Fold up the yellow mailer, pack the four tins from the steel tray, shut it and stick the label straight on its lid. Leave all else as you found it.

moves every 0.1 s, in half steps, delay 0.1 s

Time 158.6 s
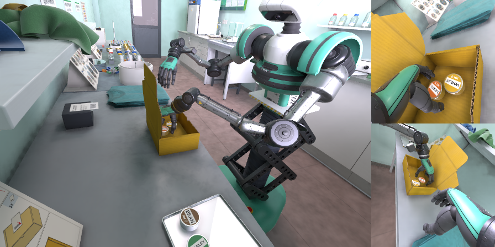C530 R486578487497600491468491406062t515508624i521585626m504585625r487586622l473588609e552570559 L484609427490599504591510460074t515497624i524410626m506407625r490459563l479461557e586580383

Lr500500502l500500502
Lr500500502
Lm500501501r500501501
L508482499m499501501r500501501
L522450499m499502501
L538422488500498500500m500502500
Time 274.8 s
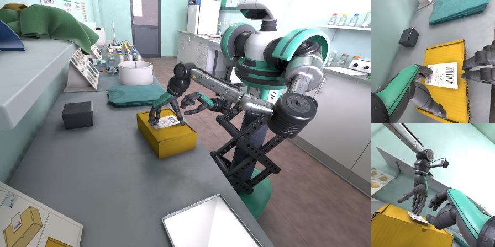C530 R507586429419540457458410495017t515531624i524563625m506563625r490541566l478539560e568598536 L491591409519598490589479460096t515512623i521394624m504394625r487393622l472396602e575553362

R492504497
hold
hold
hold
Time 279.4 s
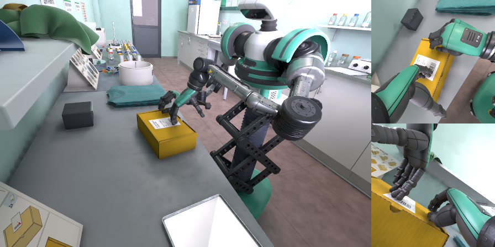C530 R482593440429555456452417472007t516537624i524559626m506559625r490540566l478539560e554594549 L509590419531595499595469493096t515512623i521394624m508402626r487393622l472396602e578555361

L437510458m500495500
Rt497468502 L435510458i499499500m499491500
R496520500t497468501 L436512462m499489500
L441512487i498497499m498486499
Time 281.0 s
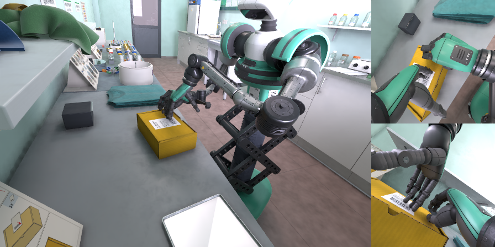C530 R482592440429555456452417472011t516533625i524559626m506559625r490540566l478539560e554594548 L506590430532595498595468494096t515512623i521394624m503381622r487393622l472396602e569558368

Rt496475501 Lm502516504
R498518500t496476501 Lm501514504
R498504500 L502498498m500511503
R498480500t496476502 L502472498m500507502
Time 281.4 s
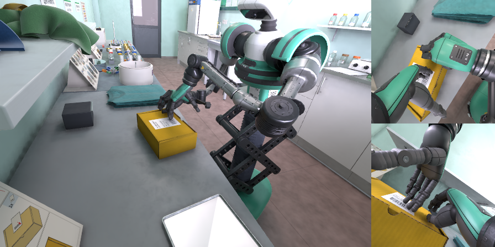C530 R482592440429556457452417472011t515533625i524559626m506559625r490540566l478539560e554593548 L506590430533595498594467493096t515512623i521394624m506395626r487393622l472396602e569558368

R496454502t496478501 L500446498m499503500
R491438505t497485500e471490503 L499430494m498495499
R487430508t500504500 L500430486m498493498
R481432510t502518499 L501436478e491466489
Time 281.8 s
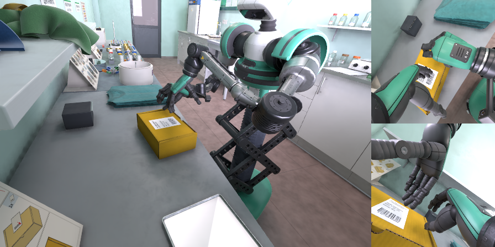C530 R480582440429556457452417471032t512512626i524559626m506559625r490540566l478539560e551593548 L506579429534594499594466493096t515512623i521394624m504397626r487393622l472396602e567555368

R481448510t503520499 L499450478e498464486
R487474505t502514498 L500474486e499476490
hold
hold
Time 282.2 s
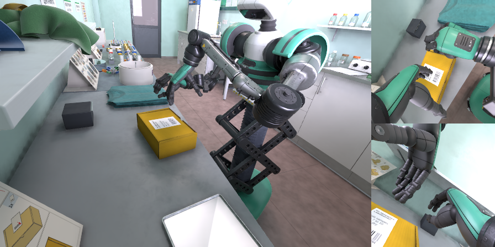C530 R477574441429556457452417471011t515533625i524559626m506559625r490540566l478539560e545591549 L506571425535594499594465493096t515512623i521394624m504394625r487393622l472396602e566548366

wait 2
R502500500
R504500500 L500502500
hold
R502500500
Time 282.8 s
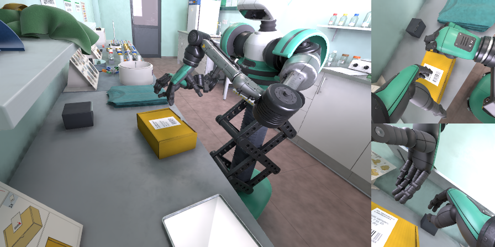C530 R478574441429556457452417471010t515534624i524559626m506559625r490540566l478539560e546591549 L506571426535594499594465493096t515512623i521394624m504394625r487393622l472396602e566548366

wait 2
R484496516t500498500i500502500m500502500 L505498476
R466492534t500493500i500508500m500508500 L512494453
R452488545t500488500i500513500m500513500 L516490437
R450490546t500484500i500516500m500516500 L518490434
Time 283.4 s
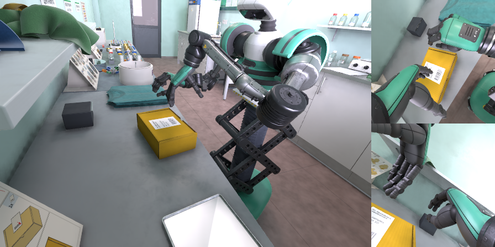C530 R474573445429556457452417471015t515532624i524562626m506562625r490540566l478539560e545589552 L507571421535594499594465493096t515512623i521394624m504394625r487393622l472396602e569548363

R448490548t500483500i500517500m500517500 L518490432
R446488548t500482500i500517500m500517500e479466540 L519488430
R446488548t500482500i500517500m500517500e479466538 L519488430
R448490548t500483500i500516500m500517500e484468534 L516490431
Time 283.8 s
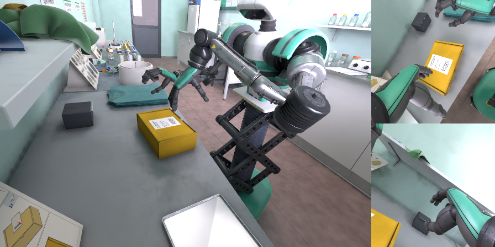C530 R464571454429556457452417471058t515511625i524584626m506584625r490540566l478539560e541584559 L511568407535594499594465493096t515512623i521394624m504394625r487393622l472396602e579546357

R452492545t500483499i500512500m500517500 L516492435
R457490539t500489498i500507499 L513490443
R473494525i500506499 L510494465
hold
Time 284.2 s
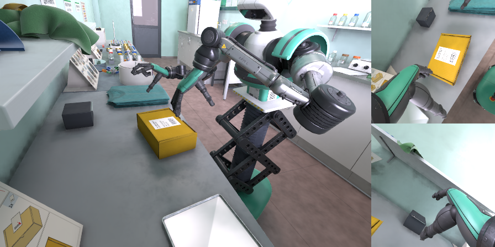C530 R454569463429556457452417471096t515489623i524602626m506605626r490540566l478539560e538578566 L514566394534594499594466493096t515512623i521394624m504394625r487393622l472396602e589543353

R500500502
hold
hold
hold
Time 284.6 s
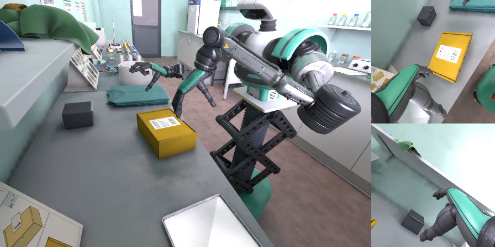C530 R452569464429556457452417471096t515488623i524606624m506606626r490540566l478539560e538577566 L515566393535594499594465493096t515512623i521394624m504394625r487393622l472396602e590543353

hold
hold
hold
hold
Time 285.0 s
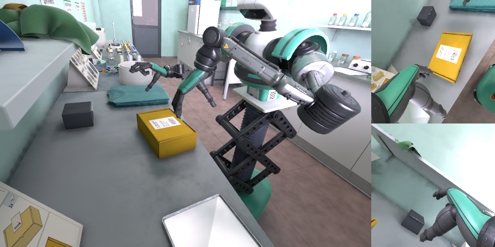C530 R452569464429556457452417471096t515488623i524606624m506606626r490540566l478539560e538577566 L515566393535594499594465493096t515512623i521394624m504394625r487393622l472396602e590543353

hold
hold
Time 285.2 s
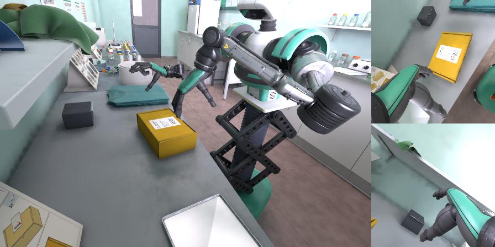C530 R452569464429556457452417471096t515488623i524606624m506606626r490540566l478539560e538577566 L515566393535594499594465493096t515512623i521394624m504394625r487393622l472396602e590543353

hold
hold
hold
hold
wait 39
done
